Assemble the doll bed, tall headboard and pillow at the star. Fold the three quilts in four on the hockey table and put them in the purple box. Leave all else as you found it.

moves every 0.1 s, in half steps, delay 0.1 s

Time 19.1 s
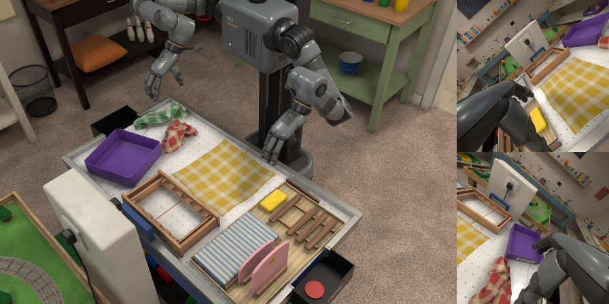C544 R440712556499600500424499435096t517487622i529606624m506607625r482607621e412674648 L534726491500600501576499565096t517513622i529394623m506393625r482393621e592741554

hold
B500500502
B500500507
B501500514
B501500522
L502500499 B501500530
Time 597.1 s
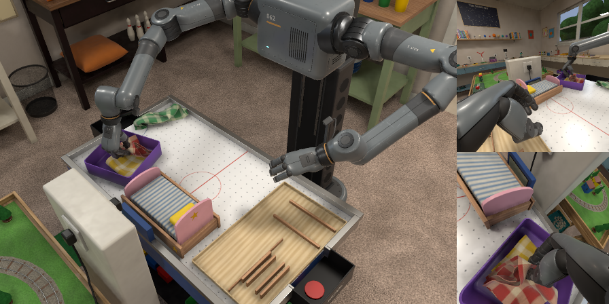C544 R402750517518591538461542418000t515536624i524551625m506553626r487548621e442673596 L532723467459581542586520546025t517474623i525433624m506433624r486433621e647653485

R495520487491500505500
R495516491493500504500
R496512493495500503500
R498506496
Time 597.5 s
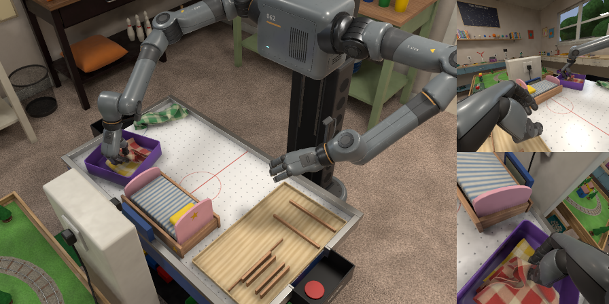C544 R401754515516593532460536416000t515536624i524551625m506554626r487548621e442675596 L532723467459581542586520546025t517474623i525433624m506433624r486433621e647653485

R499502498
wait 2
Rt505529488m500490495
Rt504522491i499489495m500495496r500504500
Rt503506497i500502499m500503498r499510500
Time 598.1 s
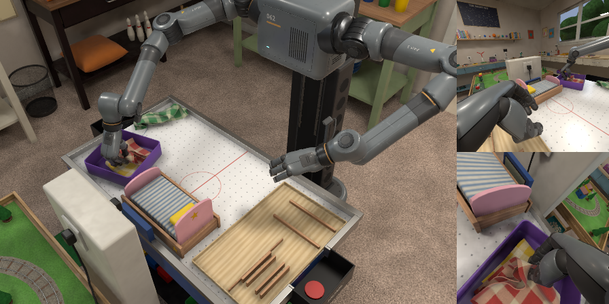C544 R400755514515594531460535415000t515536624i524551625m506554626r487548621e442675596 L532723467459581542586520546025t517474623i525433624m506433624r486433621e647653485

Rt502495499i501511500m500509499r499513500
Rt502493500i501511499m500508499r499509500
Rt501491501i501510499m500507500r499507500
Rt500496501i500504500m500503501
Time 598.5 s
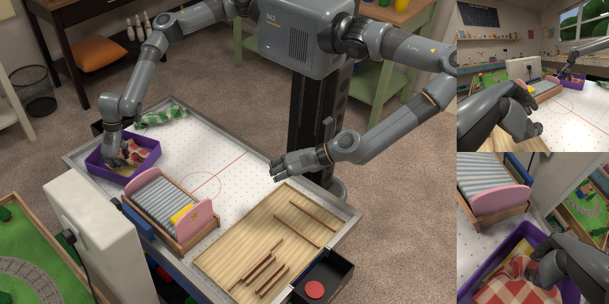C544 R400755514515594531460535415010t517534623i525560625m506561624r486559621e442675596 L532723467459581542586520546025t517474623i525433624m506433624r486433621e647653485

Rt500499500r500503500
Ri500499500m500499500
Ri500499500
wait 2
R500500500495500503500
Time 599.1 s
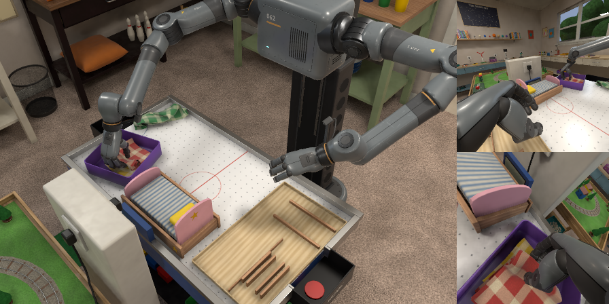C544 R400755514515594531460535415016t517530623i525563625m506563625r486563621e442675596 L532723467459581542586520546025t517474623i525433624m506433624r486433621e647653485

R500500500491500505500
R500498500488500506500
R498498496482500509500
R497498495475500513500
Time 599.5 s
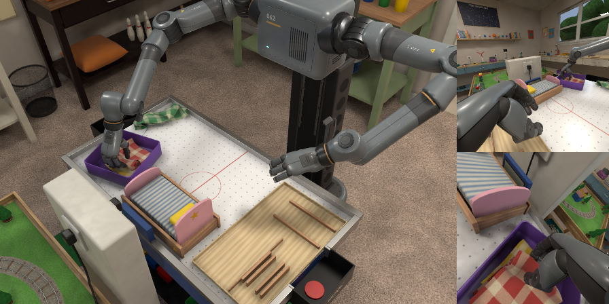C544 R400755514512596526459529414016t517530623i525563625m506563624r486563621e442676599 L532723467459581542586520546025t517474623i525433624m506433624r486433621e647653485

R499500494471500513500
R498498492471500513500e503508544
R497498490471500513500e504510538
R498498488469500514500e507518535
